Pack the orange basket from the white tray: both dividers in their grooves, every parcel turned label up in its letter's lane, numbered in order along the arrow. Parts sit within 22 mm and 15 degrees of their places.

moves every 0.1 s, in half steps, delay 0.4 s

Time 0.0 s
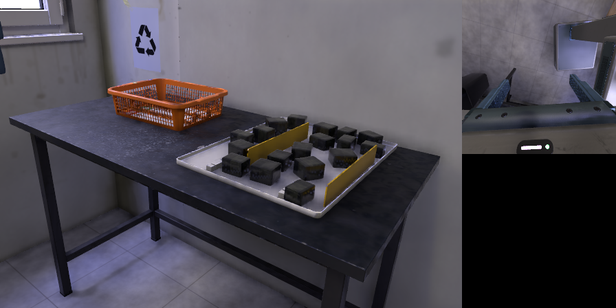C522 R434515333500600500405500530110e377424392

hold
B502500497
B507500489
B515500476
B523499463
R500500500 B530499452
B537498443
B542498435
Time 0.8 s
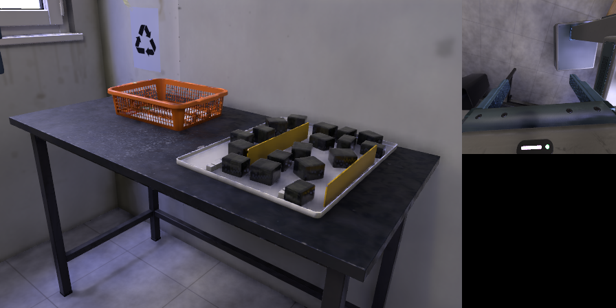C522 R434515333500600500405500531110e377424392

B547497427
B550496422
B553496418
R500500500 B554496417
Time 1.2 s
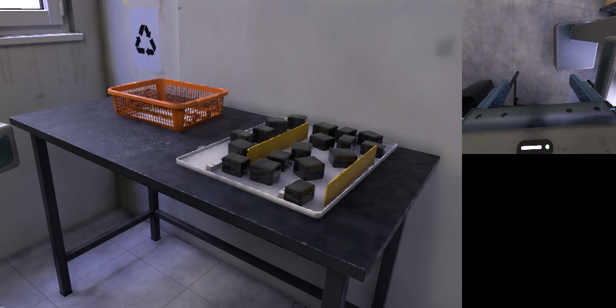C522 R430515333500600500410500544110e382425399

B554496417
B553495417
B551496421
B548496428
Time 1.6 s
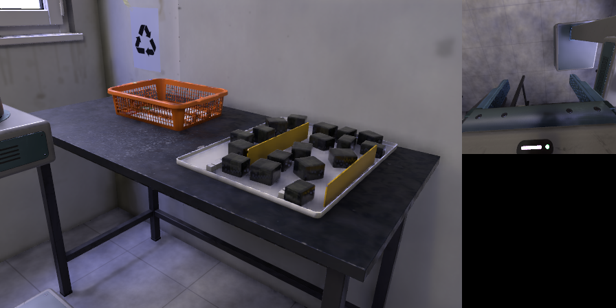C522 R426515335500600500422500563110e393425409

B543497436
B538497442
R500500500 B532498452
B525498462
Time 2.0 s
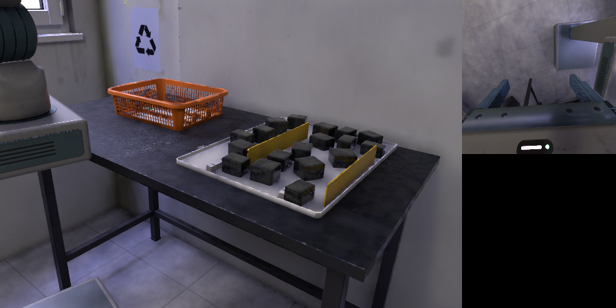C522 R421515337500600500439500579110e407425417

B518499474
B510499486
R500500500 B506499499
B513499516
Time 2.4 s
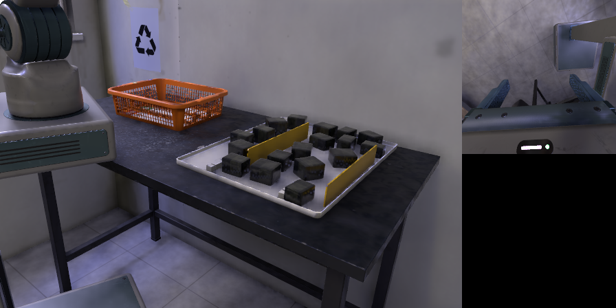C522 R419515340500600500453500588110e418425421

B526500535
R508500503 B537501552
B538501558
B531501547
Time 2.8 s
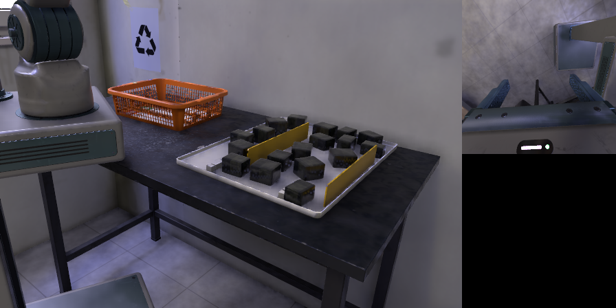C522 R419515341500600500455500590110e422424422

B517500528
hold
R495500496
hold
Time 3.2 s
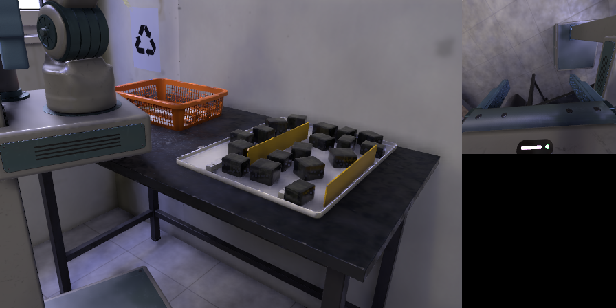C522 R444515352500600500445500584110e434424432

hold
hold
hold
hold
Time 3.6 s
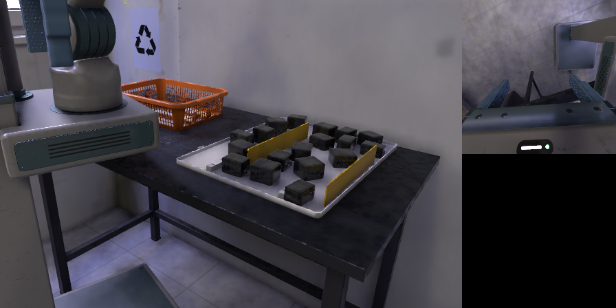C522 R449515354500600500442500581110e439424436

hold
R534512524500498500460
R570526550500496500460
R596536570500492500460
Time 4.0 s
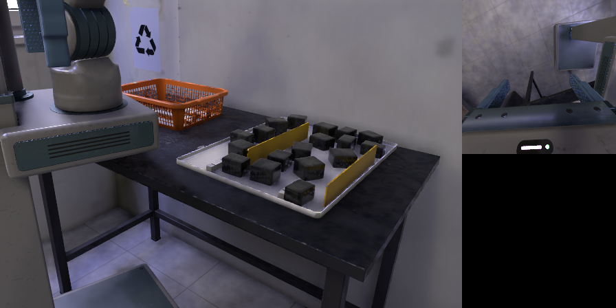C522 R448515354500600500442500582110e439425435

R603538574500492500460
R608540578500492500461
R610540579500492500500
R610540579500492500500
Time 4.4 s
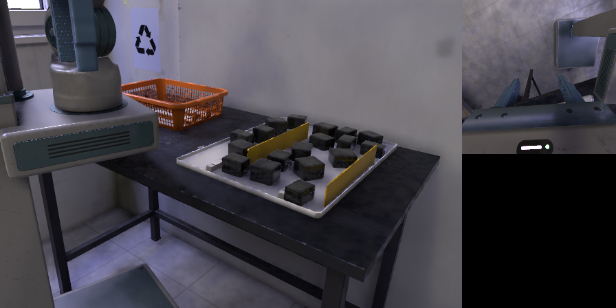C522 R457518361500600500441500581056e438424438

R608542578501492498500
R608542578501492498500
R606540577501492498500
R608540578500494500500
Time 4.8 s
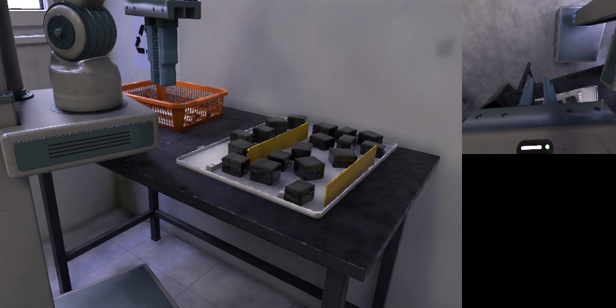C522 R479527377499600500436500577014e441424442

R608540578500494500500
R610542579501492498500
R608540578501492498500
R606540577501492498500
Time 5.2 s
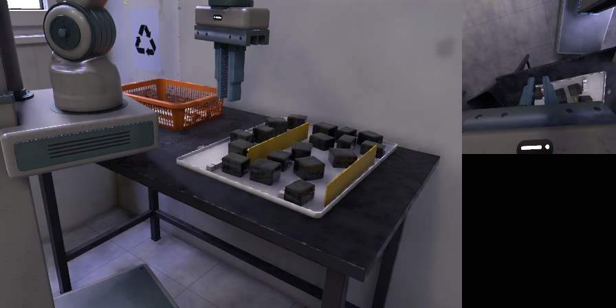C522 R501535392500600500432500573014e450426445

R606540577500492500500
R608542578500492500500e575548533
R608542578501492498500e575552535
R608542578501492498500
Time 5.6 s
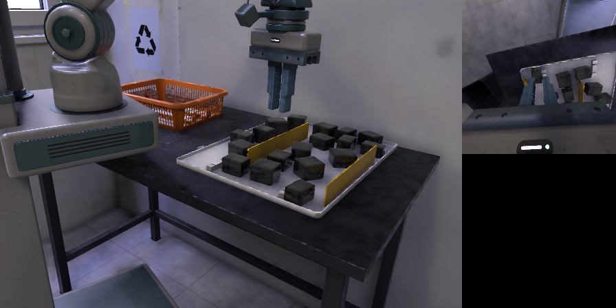C522 R523543409500600500428500570014e464432449

R606542577501492498500
R605548575501492498500
R598556570501494498500
R573568551500496500500
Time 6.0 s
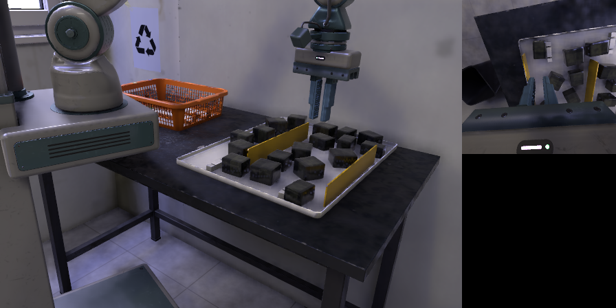C522 R545552425500600500424500566014e479441455

R545572530
R517548512501498498500
R506518502
hold
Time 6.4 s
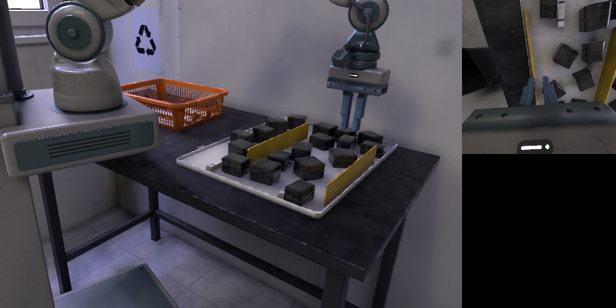C522 R566562440500600500421500562014e494455461

hold
R500524483500502500500
R500548468
R501560473500502500500
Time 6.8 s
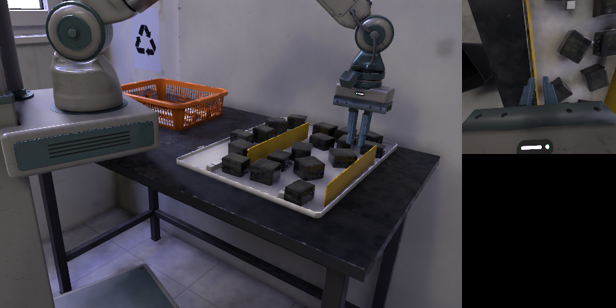C522 R570571442500600500421500561014e500463462

R502550488
R497530501
hold
R500500500
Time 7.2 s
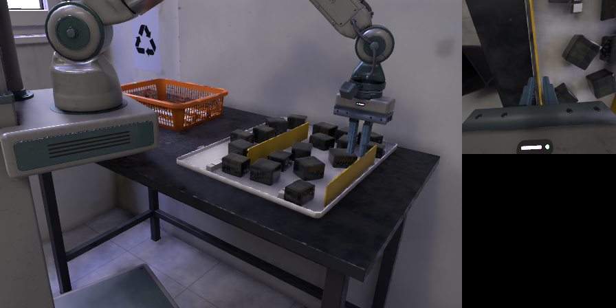C522 R570577438500600500421500562014e501466460

hold
R500500500500500500486
hold
hold
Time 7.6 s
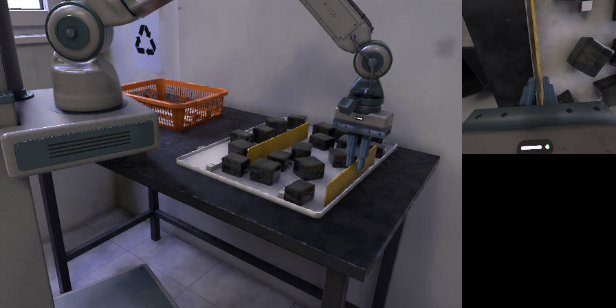C522 R570582438500600500421500562014e504470459

hold
R500492500
R500456500
R498414499e471454511
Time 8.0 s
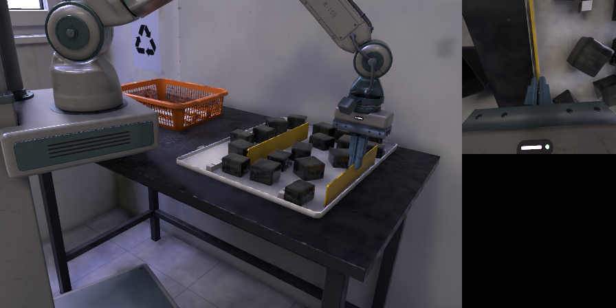C522 R570582438500600500421500562002e504470459

R487380502e455432514
R470376508e442422514
R436414526500494500500e430416518
R402462551500484500500e426422525
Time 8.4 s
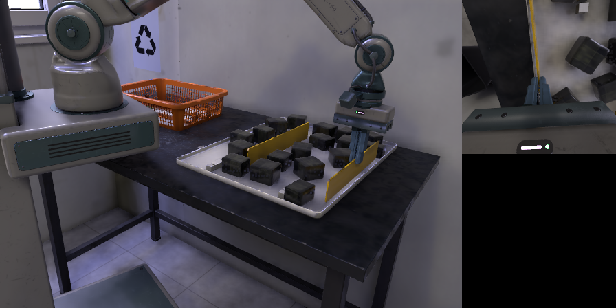C522 R570577438500600500421500562002e503468459

R392492579500474500500
R399498596499466502500
R404500604499464502500
R407500608499462502500
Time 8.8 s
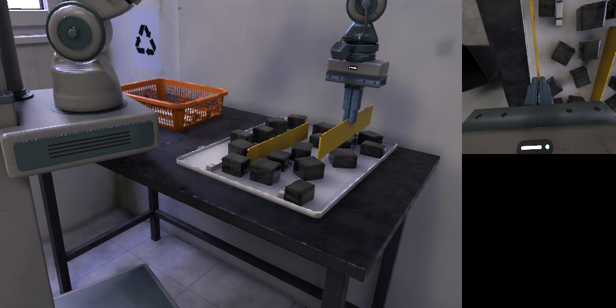C522 R561557441501600500420501560002e491453462

R407498608500462500500
R407500608500462500500
R406500605500462500500
R406500605501462503500
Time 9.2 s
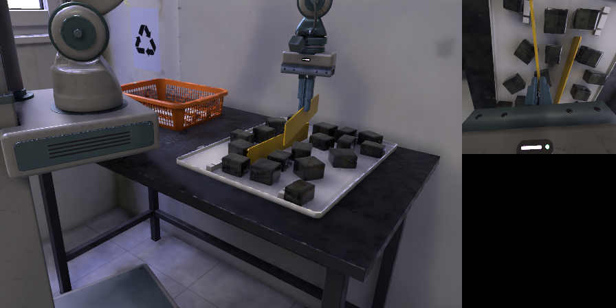C522 R540556461501600500408501539002e477440468

R407500608501462503500
R408500606500462500500
R407500608500462500500
R406500607500462500500e455492531
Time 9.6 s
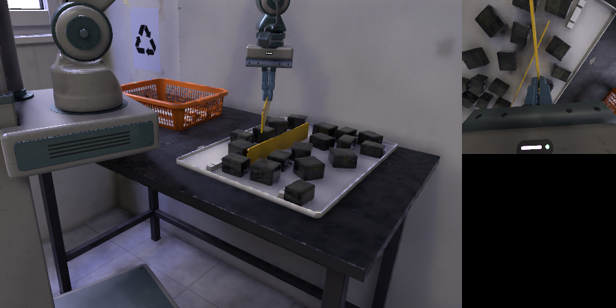C522 R521556482501600500401501513002e464433473

R408500606501462503500e459494532
R408500606502462501500
R406500605500462500500
R406500607500462500500
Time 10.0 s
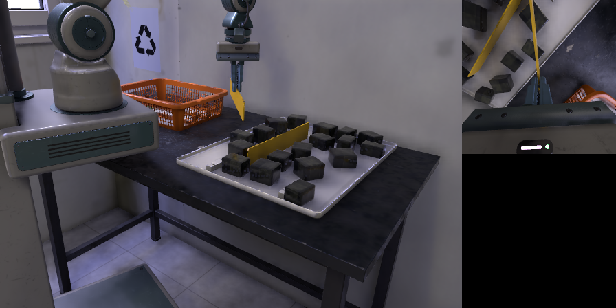C522 R502556504501600500401501486002e454429478

R407498608500462500500
R408498606502462501500
R406500605501462503500
R406500607501462503500
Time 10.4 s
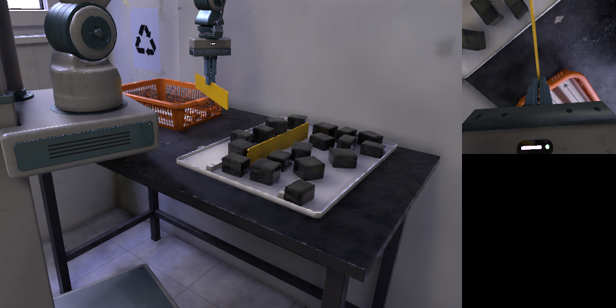C522 R483556525501600500408501460002e446429485

R406500605500462500500
R408502595500464500500
R413514548500470500500
R428530500502476501500
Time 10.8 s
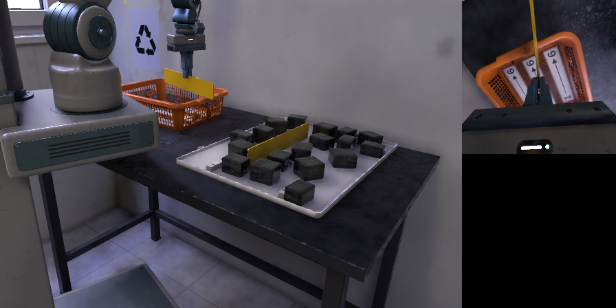C522 R464556547501600500423501437002e441431493

R457556477502486501500
R483572483
R498558493
hold
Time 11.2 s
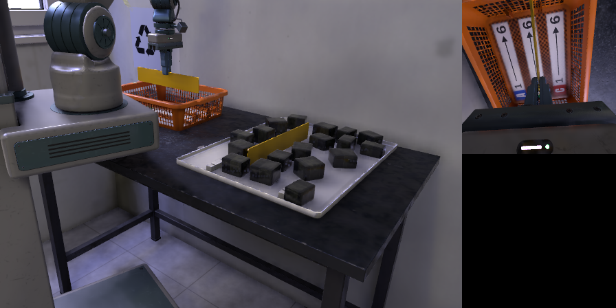C522 R445558562501600500440500420002e436435503

hold
hold
R506512502
R509526503
